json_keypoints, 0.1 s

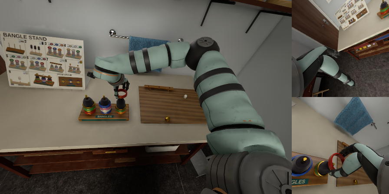R 573 -247 154, 0 0 -100, 51 -86 0, 52, tips 13 7 104, 18 71 106, 3 71 105. L 337 401 306, 0 0 -100, -100 0 0, 81, tips 13 10 103, 18 -89 104, 3 -90 105. Base. Head -37 31. Camera 189 -53 521, 55 -51 -66, -58 -80 14
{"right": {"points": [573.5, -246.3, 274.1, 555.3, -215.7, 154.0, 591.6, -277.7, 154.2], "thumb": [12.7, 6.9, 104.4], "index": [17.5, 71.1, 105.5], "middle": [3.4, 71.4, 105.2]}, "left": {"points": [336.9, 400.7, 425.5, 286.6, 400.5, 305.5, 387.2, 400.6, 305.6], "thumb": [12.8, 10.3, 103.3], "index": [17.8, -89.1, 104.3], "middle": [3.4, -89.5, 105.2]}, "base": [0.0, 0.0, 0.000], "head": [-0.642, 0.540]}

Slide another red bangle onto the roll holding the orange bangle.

{"right": {"points": [573.7, -246.4, 270.4, 559.4, -222.3, 150.4, 588.0, -271.2, 150.5], "thumb": [13.4, 24.5, 102.5], "index": [16.8, 59.7, 104.6], "middle": [3.7, 66.1, 104.6]}, "left": {"points": [336.8, 400.7, 425.5, 286.7, 400.6, 305.5, 387.3, 400.7, 305.6]}, "base": [-0.1, 0.0, 0.000], "head": [-0.640, 0.541]}
